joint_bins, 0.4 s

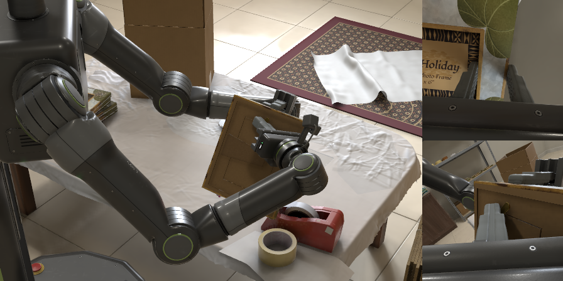R joints 32 12 82 106 -98 -44, 514 -63 454, -26 96 0, 89 24 -38, 0. L joints 45 -4 41 119 -104 14, 548 -42 454, -38 -79 47, 40 32 86, 38. Torso joints 540. Camera 221 -1307 1287, 12 81 -57, 99 -16 -2

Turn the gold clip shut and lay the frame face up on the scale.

141 130 117 120 111 112 0 129 128 127 127 127 139 64 128
